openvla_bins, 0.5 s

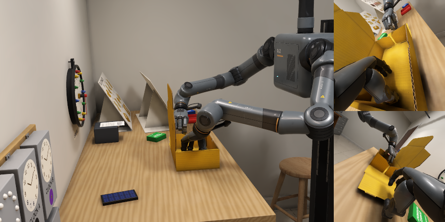R 77 112 1716, 0 99 -16, -14 -16 -98, 22, tips 16 18 110, 26 69 109, 6 44 75, -13 40 67. L 108 186 1412, 4 97 22, 57 16 -81, 58, tips 17 -9 124, 27 -83 125, 6 -83 125, -13 -40 67. Base. Camera 1331, -5 -97 -23

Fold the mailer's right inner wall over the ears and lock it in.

128 107 115 80 130 135 31 129 131 126 128 128 128 128 128 128 128 128 128 128 128 128 128 128 128 143 128 127 128 128 127 128 128 128 128 128 128 128 128 128 128
